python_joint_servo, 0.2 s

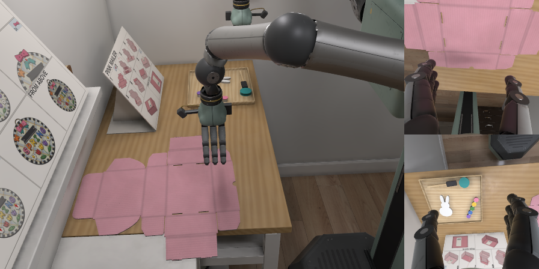R joints -20 115 11 105 -74 20 24, 432 -514 246, 0 0 -100, 0 100 0, 126, tips 0 -75 145, 23 74 147, 0 74 147, -23 74 147. L joints 109 4 -119 83 -64 22 -101, 559 1 177, 0 0 -100, 0 -100 0, 126, tips 0 76 145, 23 -74 147, 0 -74 147, -23 -74 147. Torso joints 769. Base. Camera 563 905 890, 3 -80 -60, -100 1 -6
right.servo_j([-0.341, 2.003, 0.196, 1.830, -1.293, 0.346, 0.425])
right.gripper.move(0.126)
right.move_thumb(0.000, -0.075, 0.145)
right.move_index(0.023, 0.074, 0.147)
right.move_middle(0.000, 0.074, 0.147)
right.move_ring(-0.023, 0.074, 0.147)
left.servo_j([1.906, 0.064, -2.086, 1.440, -1.123, 0.392, -1.763])
left.gripper.move(0.126)
left.move_thumb(0.000, 0.076, 0.145)
left.move_index(0.023, -0.074, 0.147)
left.move_middle(0.000, -0.074, 0.147)
left.move_ring(-0.023, -0.074, 0.147)
torso.move(0.769)
base.move(0.000, 0.000, 0.000)

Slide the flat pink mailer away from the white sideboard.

right.servo_j([-0.334, 1.996, 0.191, 1.828, -1.294, 0.344, 0.423])
